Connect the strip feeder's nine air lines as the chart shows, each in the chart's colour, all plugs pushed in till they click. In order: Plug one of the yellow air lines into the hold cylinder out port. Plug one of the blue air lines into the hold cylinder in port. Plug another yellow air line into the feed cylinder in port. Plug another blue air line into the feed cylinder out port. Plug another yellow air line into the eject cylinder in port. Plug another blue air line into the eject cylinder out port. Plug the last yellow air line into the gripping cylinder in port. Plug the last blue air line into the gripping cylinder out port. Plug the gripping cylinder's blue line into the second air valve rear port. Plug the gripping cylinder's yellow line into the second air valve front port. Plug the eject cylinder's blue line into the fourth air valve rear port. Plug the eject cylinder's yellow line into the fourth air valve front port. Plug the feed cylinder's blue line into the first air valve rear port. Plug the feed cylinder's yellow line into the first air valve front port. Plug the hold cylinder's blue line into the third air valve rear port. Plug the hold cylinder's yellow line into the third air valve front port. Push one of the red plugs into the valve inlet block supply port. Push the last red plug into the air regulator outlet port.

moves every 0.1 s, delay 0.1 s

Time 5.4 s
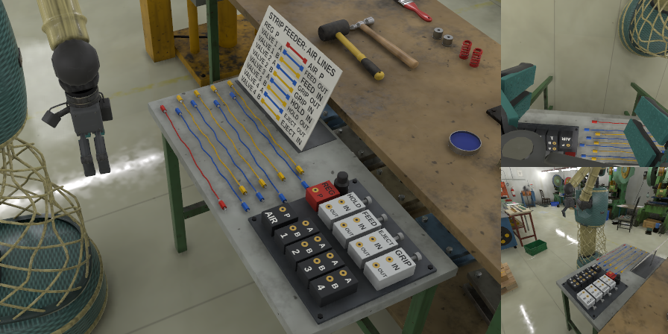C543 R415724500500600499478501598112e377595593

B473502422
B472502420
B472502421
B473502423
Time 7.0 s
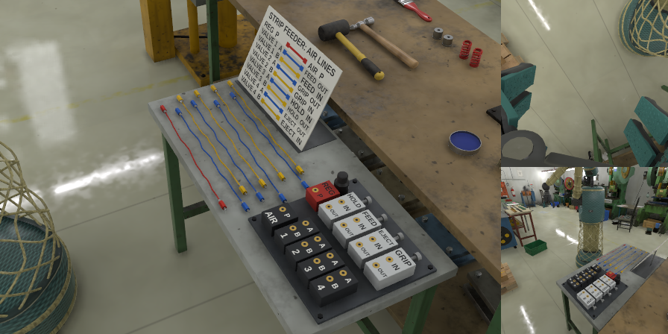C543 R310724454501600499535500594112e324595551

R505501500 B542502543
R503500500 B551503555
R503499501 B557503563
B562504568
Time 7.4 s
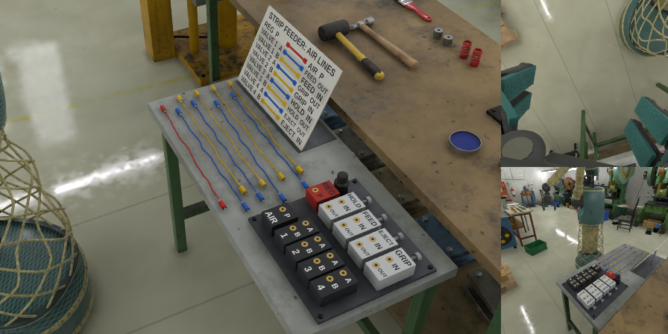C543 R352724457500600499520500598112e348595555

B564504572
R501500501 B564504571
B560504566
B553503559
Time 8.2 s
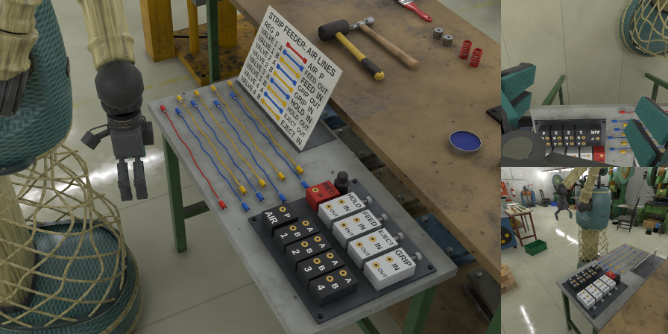C543 R445724488500600499485501599112e409596579

R495499498
hold
hold
hold
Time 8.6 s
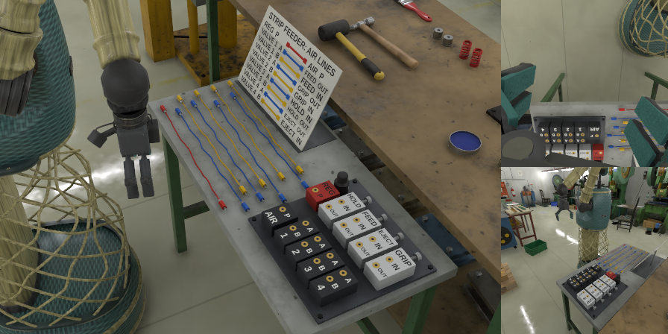C543 R446724488500600500484501599112e412595580

B500500500
R499500501500499501500
R500502503500498503500
R503505506500497505500e506503500
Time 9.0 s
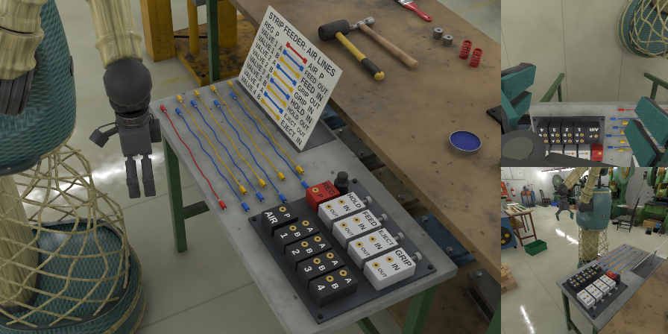C543 R446724488499600499483500599112e412596581

R504507509501495507500e507503499
R503509511501493510500e511505501
R503511512500492512500e515508503
R505512514500491514500e517509503
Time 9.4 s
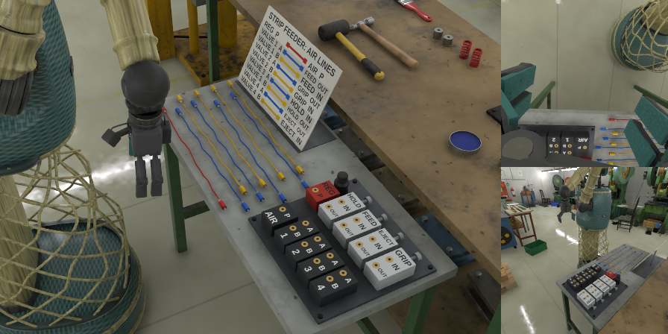C543 R447728492487599500475497597112e415597581

R505513515499490516500e519511503
R505515515499488518500e521513503
R507515515498487519500e522514503
R508515515497486520500e524516504
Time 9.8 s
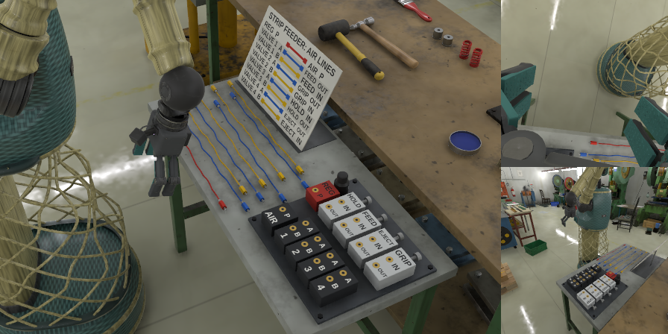C543 R450734499463593494461490592112e424602583

R509515515495485521500e525517505
R512516515494484521500e526519505
R515517515493483521500e526521505
R519517515492482520500e526523505
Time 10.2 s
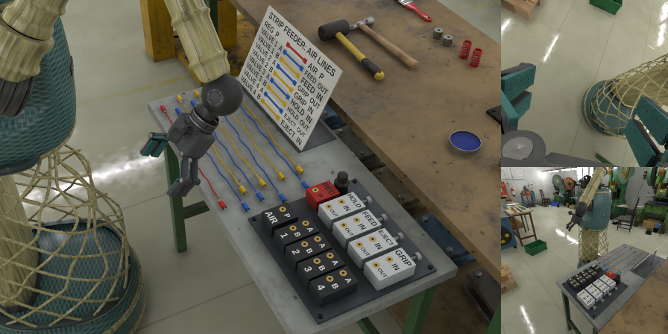C543 R455741505440576476445482581112e434610585

R523517516490480519500e526524505
R527518518489478518500e526525506
R531520520489477516500e526526506
R535523524489476513500e524527506
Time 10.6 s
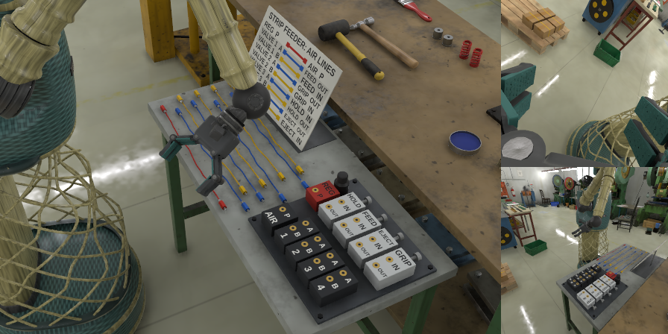C543 R465749513433552446428474565112e446620587

R539525528489476510500e523528506
R541526533490475508500e522528506
R542528538491474505500e521528506
R541529543492474502500e519528506
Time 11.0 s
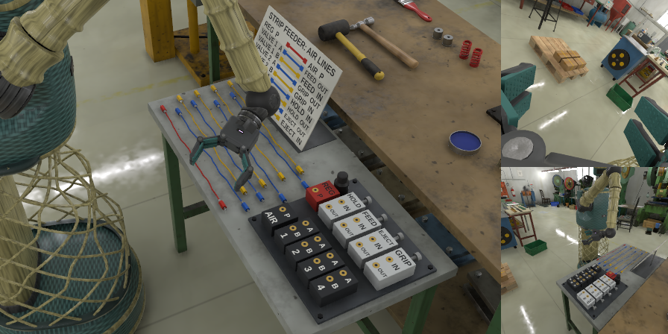C543 R483760526452532418413471539112e456632590

R540529547494475500500e517527505
R538529551496476498500e516527505
R535528553498477496500e515526505
R531526554499478494500e513524505
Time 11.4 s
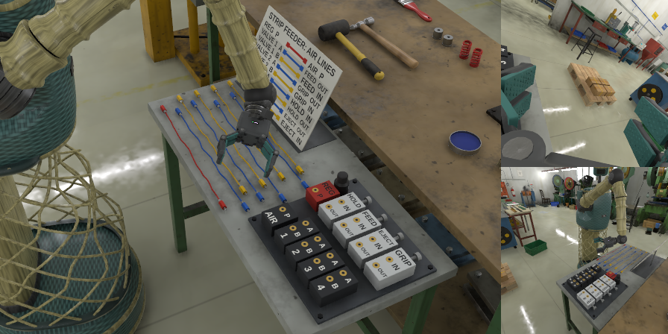C543 R500773547485525404404474508112e464644592

R528524555500480493500e512523503
R524521554502482493500e510521504
R521518551503483493500e508519504
R517515548503485493500e507517503
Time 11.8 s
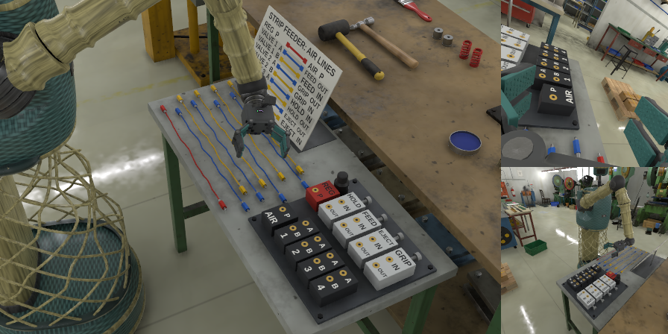C543 R512783570515526405403483480112e469655594

R513512544504487493500e506515502
R511509537504489494500e505513502
R508507531503491494500e505511501
R506505525503494495500e504509501
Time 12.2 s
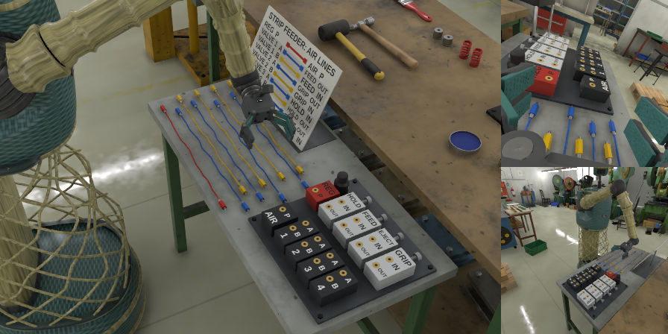C543 R518788589534528410407495463112e472662595

R504504518502496497500e502506501
R502503511501497498500e501504501
R501501505501498499500
hold
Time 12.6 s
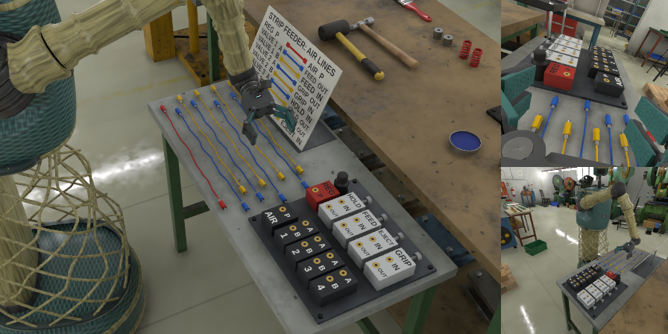C543 R520789596541529413409500457112e473665595

hold
hold
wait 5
R500500500500500500460
R501501501500500500460
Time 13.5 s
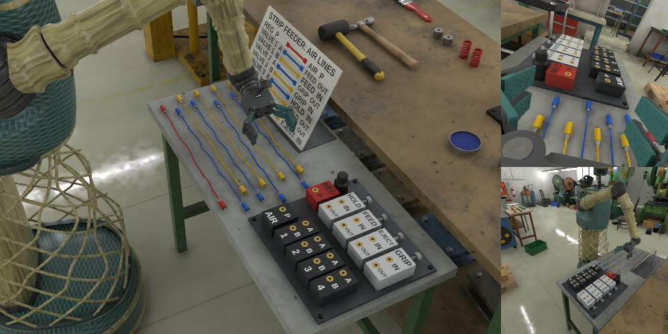C543 R520789596541529414410500457112e473665595

R503504502500500500460
R505506503500500500460
R506508503500500500460
R506509504500500500461
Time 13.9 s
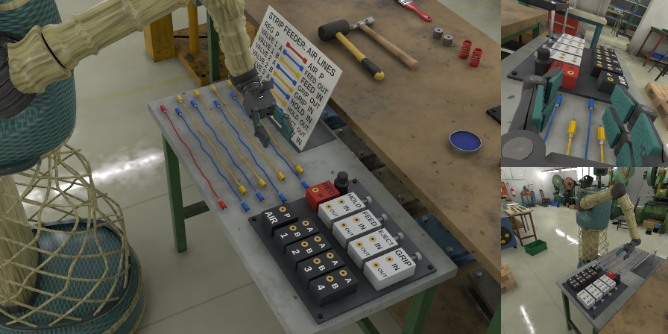C543 R522791597541529414410500457057e474667596

R507510505
R507510505500499500500e503512502
R507510504e504513501
R507510503
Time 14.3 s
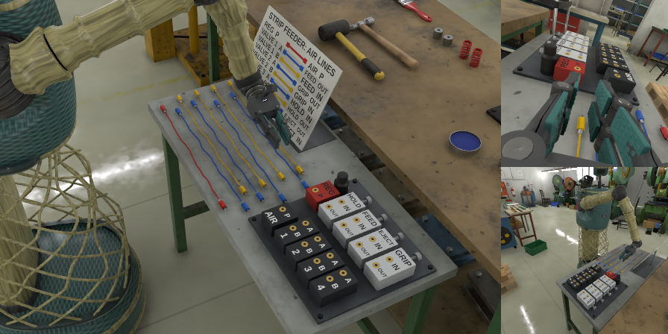C543 R525795599541529414410500457022e475672598

R507509504
R507509505
R508511504
R509513503
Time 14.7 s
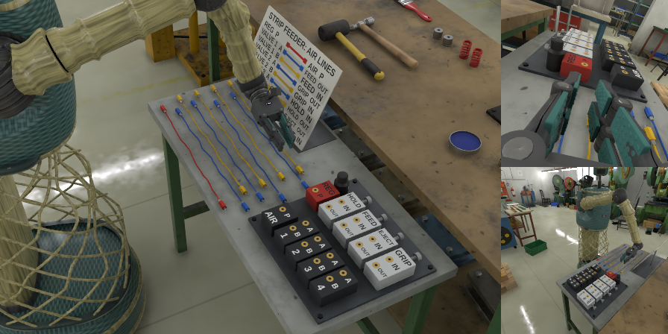C543 R528800600541529414410500457022e476676599

R511514503
R512516503e505519499
R512516502
R511514500
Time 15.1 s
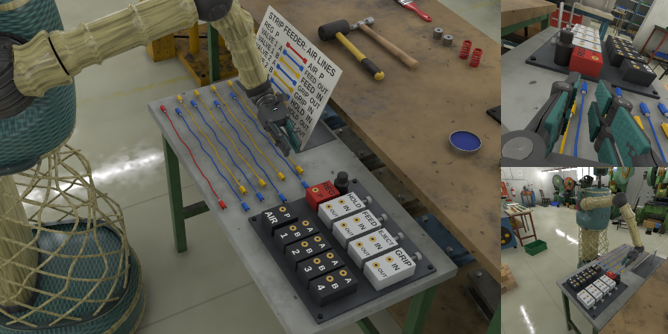C543 R533806602541529414410500457022e478684600

R508510500
R504506501
hold
hold
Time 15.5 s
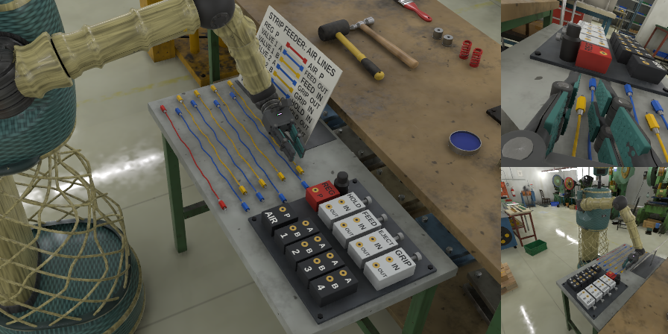C543 R536810602541529414410500457022e478689600

hold
R501501497
R502503493
R503505488500499500500
R503507487
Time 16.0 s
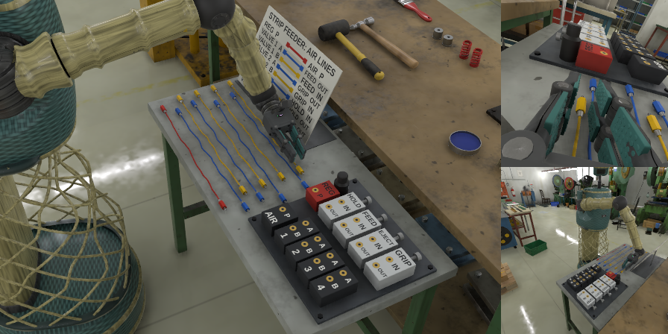C543 R536811600542529414410500457022e479690600

R502508490
R501509495e503507495
R500508498
R499505499
